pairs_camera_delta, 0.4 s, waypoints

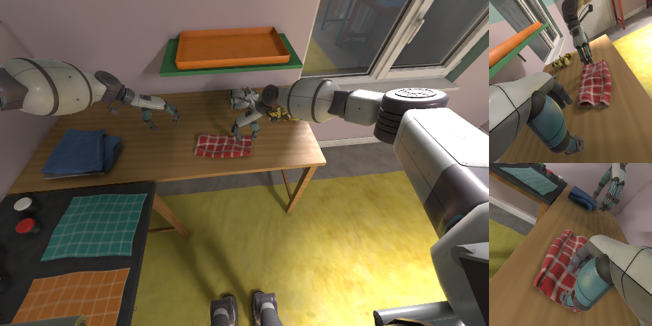R 6 -130 923, 0 59 81, -100 -3 2, 43, tips 21 26 153, 29 90 155, 6 90 155. L -369 -181 851, 8 55 83, -90 41 -18, 76, tips 22 -10 153, 30 -106 155, 6 -106 154. Base. Head -6 54. Camera 749, 0 -58 -81

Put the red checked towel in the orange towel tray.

R: position x=-3 y=+9 z=+9 grip=+2 thumb thumb_x=+0 thumb_y=-2 thumb_z=+0 index index_x=+0 index_y=+0 index_z=+0 middle middle_x=+0 middle_y=+1 middle_z=-1 | L: position x=+0 y=+1 z=+0 grip=+1 thumb thumb_x=+0 thumb_y=+0 thumb_z=+0 index index_x=+0 index_y=+0 index_z=+0 middle middle_x=+0 middle_y=+0 middle_z=+0 | base forward=+0 left=+0 turn_left=+0.0 | head pan=+0.1 tilt=+0.0
